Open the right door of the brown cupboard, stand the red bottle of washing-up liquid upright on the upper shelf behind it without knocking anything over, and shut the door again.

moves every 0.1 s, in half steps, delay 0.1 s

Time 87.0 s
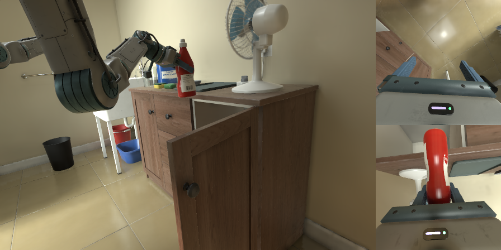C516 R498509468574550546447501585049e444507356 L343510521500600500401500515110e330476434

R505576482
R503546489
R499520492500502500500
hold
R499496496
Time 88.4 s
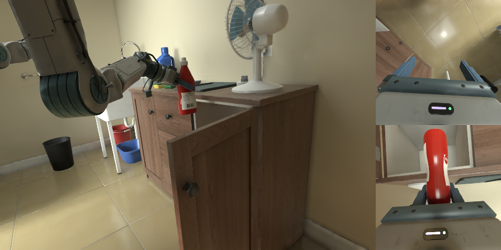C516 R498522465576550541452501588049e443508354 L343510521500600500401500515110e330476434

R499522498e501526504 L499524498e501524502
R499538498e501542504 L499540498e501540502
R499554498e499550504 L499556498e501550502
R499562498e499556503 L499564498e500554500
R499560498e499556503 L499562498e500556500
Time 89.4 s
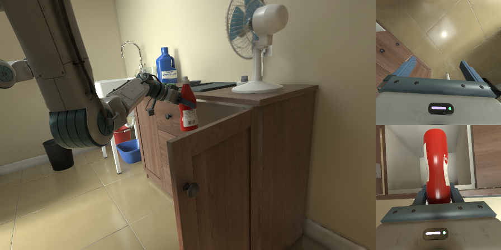C516 R499543465576550541452501588049e443526354 L343531521500600500401500515110e330495433

R499552498e501556504 L499554498e501554502
R499550498e501556504 L499552498e499554503
R499552498e499556503 L499554496e499554503
R499550498e499556503 L499552498e499554503
R499544498e499556504 L497546499e499552504
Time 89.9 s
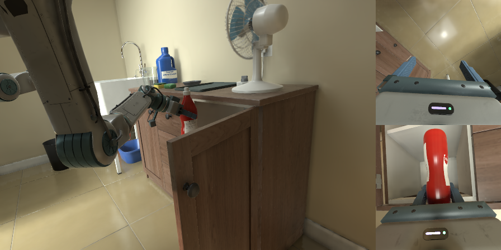C516 R499554465576550541452501588049e443537354 L344541521500600500401500515110e330506433

R499532496e499550504 L497532499e499544504
hold
L499504498
hold
hold
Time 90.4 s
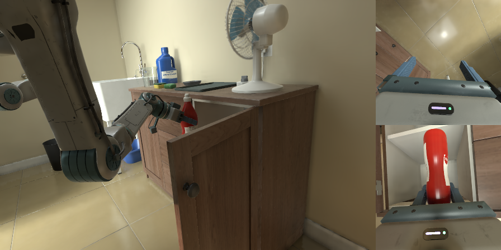C516 R499558465576550541452501588049e443544354 L343546521500600500401500515110e330512434

hold
R508514504
R518532509501502502500
R535558516
R550580520
R569594526
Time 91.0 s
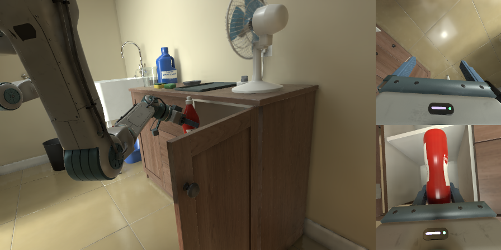C516 R502564467576550541453500588049e447543356 L343546521500600500401500515110e330512434

R586598532
R599588542
R609578547500498500500
R618564553
R620554554500496500500
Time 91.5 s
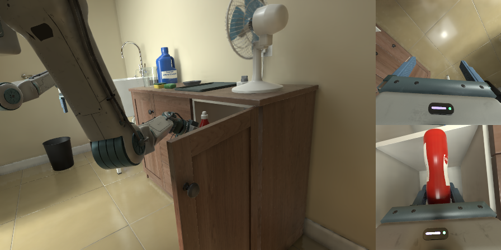C516 R522584476576550541452500588049e460539367 L344546521500600500401500515110e330512434

R613546559500498500500
R600540563500500500500
R574534554
R550528539
R528518521
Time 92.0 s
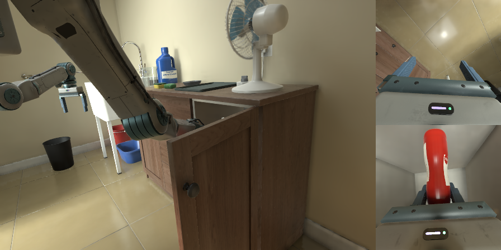C516 R541593487576550541452500588049e469527388 L344546521500600500401500515110e330512434

hold
hold
hold
hold
R497494499
hold
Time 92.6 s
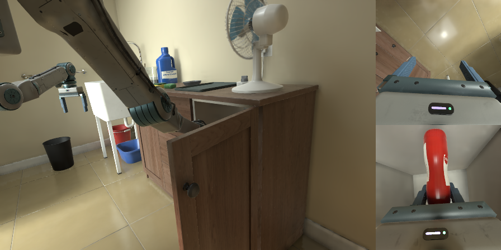C516 R543595489576550541452500588049e470524392 L344546521500600500401500515110e330512434

hold
R497496497
R497500497
R497504497
R497508499
R497508499
R497508499
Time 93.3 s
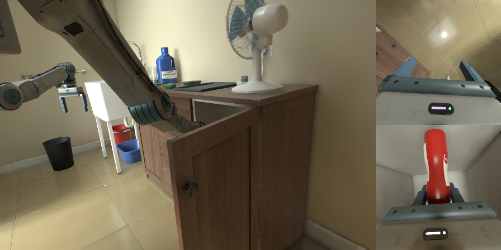C516 R543597489576550541452500588049e470523394 L344546521500600500401500515110e330512434

R497510497
R499494496
hold
hold
hold
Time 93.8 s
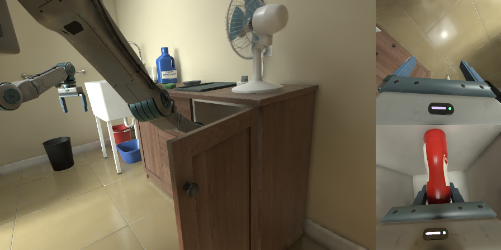C516 R543597489576550541452500588049e470523394 L344546521500600500401500515110e330512434

hold
hold
R499494496500500500535
hold
hold
hold
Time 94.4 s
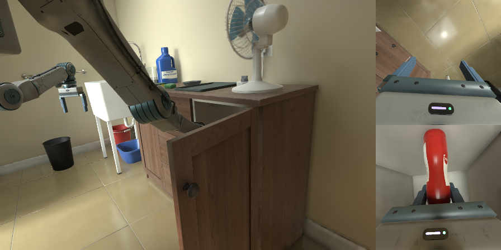C516 R543597489576550542452500588068e470523394 L344546521500600500401500515110e330512434

hold
R497496499
R495496497
R479490488
R459480475
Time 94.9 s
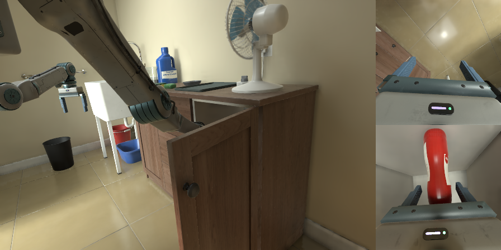C516 R542597488576550541452500588084e470524393 L344546521500600500401500515110e330512434

R426468458
R403454445
R388438437
R385422436
R393406440
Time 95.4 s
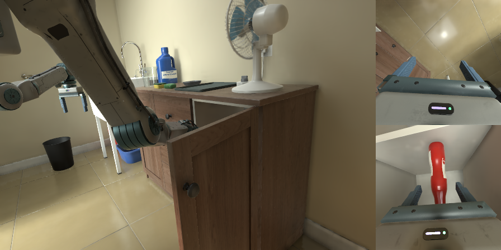C516 R523587478576550542452500588084e461537371 L343546521500600500401500515110e330512434

R400396444
R405388446
R410388449
R423400455
R439418465
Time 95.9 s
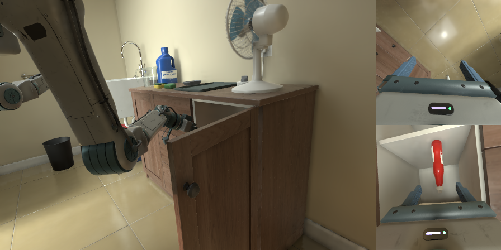C516 R506568468576550542452500588084e450543356 L343546521500600500401500515110e330512434

R461448477
hold
R494488495
R499494498
hold
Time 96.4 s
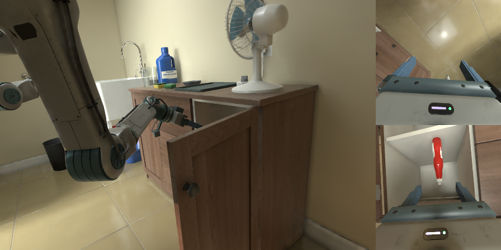C516 R501562466576550541452500588084e446543354 L343546521500600500401500515110e330512434

hold
R499494498 L499494498
R499488498e501490502 L499488498e501488502
R499478498e501480502 L499478498e501478502
R499464498e501466502 L499464498e501464502
R499452498e501454504 L499452498e501452502
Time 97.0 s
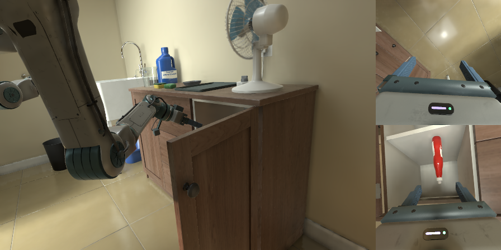C516 R501559466576550542452500588084e446541354 L343543521500600500401500515110e330509434

R499440498e501446504 L499440498e501444504
R500430500e502442506 L499430498e501438504
R500428500e502442506 L499428498e501438504
R500434500e501442504 L499432498e501438504
R499438498e501442502 L499438498e501440504
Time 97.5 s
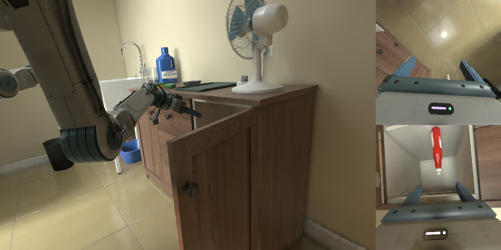C516 R501546466576550541452500588084e446530354 L343530521500600500401500515110e330498434

R499440498e501442502 L499440498e501440502
R499442498e501442502 L499442498e501440502
R499442498e501442502 L499442498e501440502
R499440498e501442502 L499440498e501440502
R499440498e501442502 L499442498e501440502
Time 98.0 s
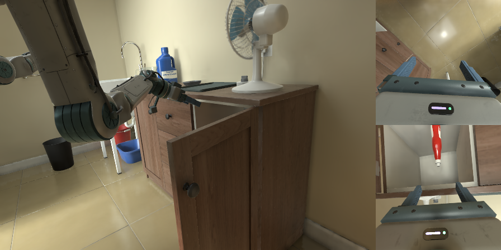C516 R501535466576550542452500588084e446519354 L343519521500600500401500515110e330487434

R499440498e501442504 L499440498e501440502
R499440498e501442504 L499438498e501440504
R499442498e501442504 L499440498e501440502
R499440498e501442504 L499440498e501440502
R499442498e501442504 L499442498e501440502
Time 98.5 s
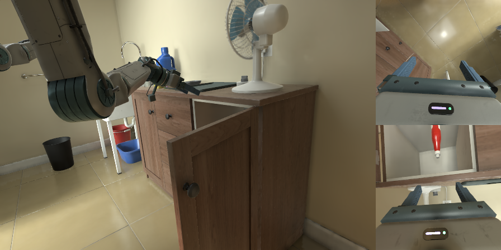C516 R501524466576550541452500588084e446508354 L343508521500600500401500515110e330475434

R499438498e501442504 L499440498e501440502
R499440498e501442504 L499442498e501440502
R499438498e501442504 L499438498e501440504
R499442498e501442504 L499442498e501440502
R499442498e501442504 L499442498e501440502
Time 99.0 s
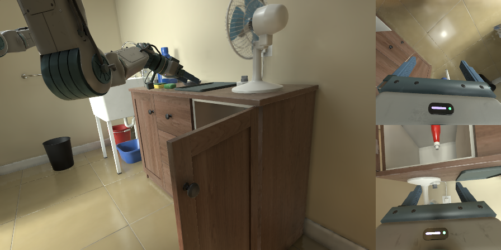C516 R501512466576550541452500588084e446496354 L343496521500600500401500515110e330464434

R499444498e499442504 L499444498e501440502
R499448498e499442503 L499448498e501442502
R499458498e499448503 L499458498e500448500
R499470498e499462503 L499470498e501462502
hold
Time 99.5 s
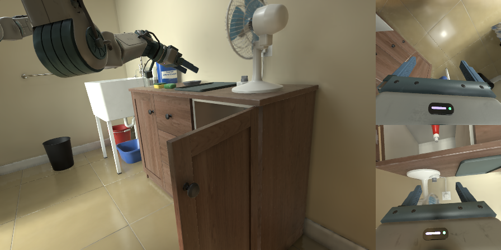C516 R501504466576550541452500588084e446486353 L343488521500600500401500515110e330454434

hold
hold
hold
R507504489499496503490
R517516474496490508468
R530530450492482513500
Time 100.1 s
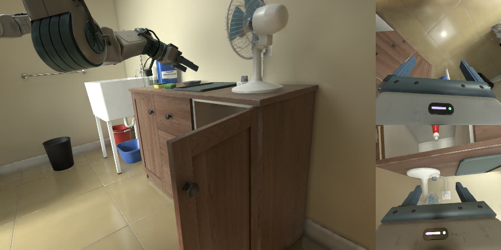C516 R502504465575551542451500587084e447485352 L343488521500600500401500515110e330453434

R540540428488474516460
R542544409485468517460
R541544397483462518460
R533540391481460519460
R525534387481458519460
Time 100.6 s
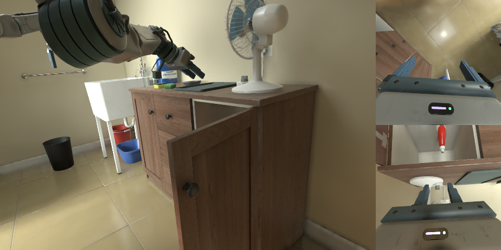C516 R510513448558564551433502574044e468480330 L344487521500600500401500515110e330453434

R518530385478456517460
R513526383478456515460
R509524382475456514478
R506522379475458514500
R506520374473458513500
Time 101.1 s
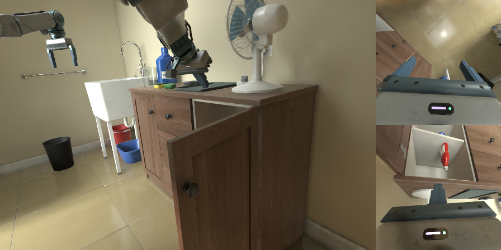C516 R513519425535577554414503551000e494461306 L344487521500600500401500515110e330453434

R507520370473460513500
R510520365470460512500
R513520362470460510500
R519520362469460508500
R523522361469460508500
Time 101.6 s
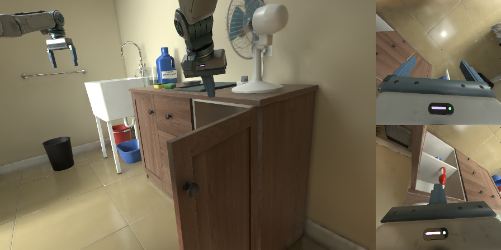C516 R515524401517588545404504527000e516431296 L344487521500600500401500515110e330453434

R525528362468460506500
R525536362468460506500
R521554367471460503500
R514570374477462501500
R494592395482466502500
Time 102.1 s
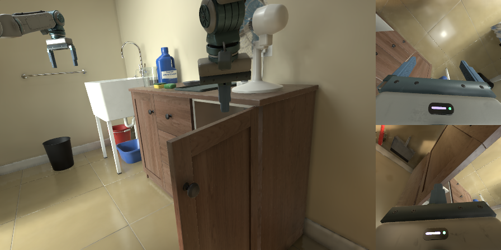C516 R520532375503596529400503499000e524413296 L344487521500600500401500515110e330453434

R471602423487472504500
R445586467494484506500
R430556505502496506500
R433526528505504503500
R444508535506508500500
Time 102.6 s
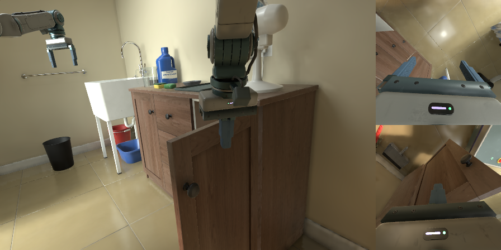C516 R512548365496597524401500486000e508433286 L344487521500600500401500515110e330453434

R451500537506510500500 L497498499
R451498543508514499500
R441496559511518501500
R429496579513522500500
R421496601515526501500 L497498499
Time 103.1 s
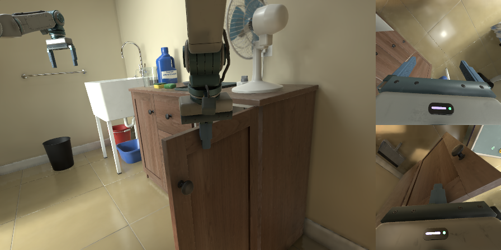C516 R503549373499596529400500495000e498444285 L344487521500600500401500515110e330453434

R418496618517528501500
R424494631519530500500
R433494639520530498500
R447494645520532498500
R459496647520532496500
